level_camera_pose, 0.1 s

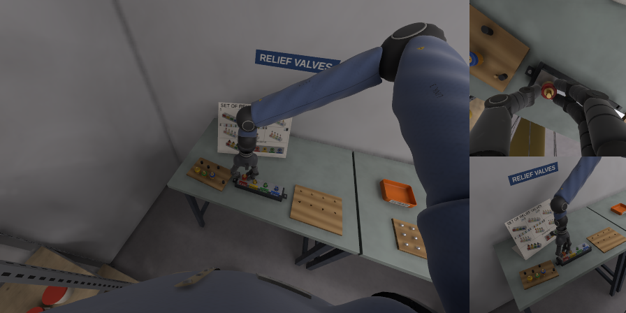R 47 744 490, 0 100 1, 100 0 9, 20, tips 0 -22 177, 15 20 178, -15 20 178. Base. Camera 823, 0 77 64, 100 0 0
R512686373500600501600500509020t500500500i500500500m500500500 B500500500

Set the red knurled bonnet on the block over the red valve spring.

R512686373500600501594500465005t500511496i500493497m500492497
